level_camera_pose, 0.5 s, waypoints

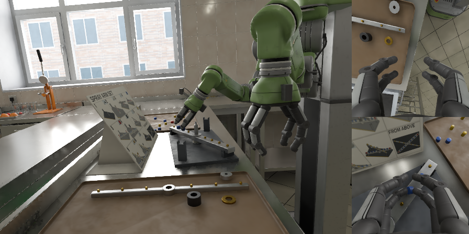R 5 243 1026, -57 80 21, 36 1 93, 7, tips 18 -12 147, 18 11 146, -18 12 147, -18 -14 147. L 202 178 486, 0 100 0, 99 0 15, 55, tips 19 36 146, 18 -35 146, -18 -36 146, -18 35 146. Base. Camera 327, -1 20 98, 100 7 0
R501561506443580521536501593007t500500500i500500500m500500500r500500500 L550545372500600500599500515055t500500500i500500500m500500500r500500500 B500500500

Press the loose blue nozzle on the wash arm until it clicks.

R501558507444580523537500593007t500500499m500501501r500503500 L550545372500600500599500514055t500499500
